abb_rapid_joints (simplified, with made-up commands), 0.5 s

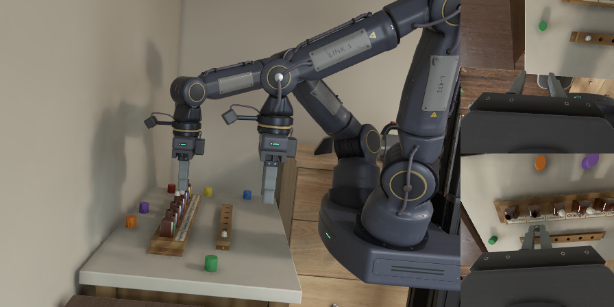R joints -35 63 -5 53 -13 76 37, 550 89 126, -1 0 -100, 0 -100 0, 11. L joints -21 5 -25 114 -20 61 5, 362 280 172, 0 0 -100, -1 -100 0, 46. Torso joints 495. Base. Camera 434 1077 383, 1 -99 -17, -100 -2 8
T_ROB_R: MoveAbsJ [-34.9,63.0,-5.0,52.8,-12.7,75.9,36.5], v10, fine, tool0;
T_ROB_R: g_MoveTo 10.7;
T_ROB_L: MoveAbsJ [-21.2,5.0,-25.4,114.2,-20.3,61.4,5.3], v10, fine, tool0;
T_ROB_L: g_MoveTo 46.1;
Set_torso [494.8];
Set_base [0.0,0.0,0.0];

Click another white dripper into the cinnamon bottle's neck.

T_ROB_R: MoveAbsJ [-33.7,67.7,-5.1,45.8,-12.7,77.6,35.1], v60, fine, tool0;
T_ROB_R: g_MoveTo 0.0;
Set_base [0.0,-0.1,0.0];
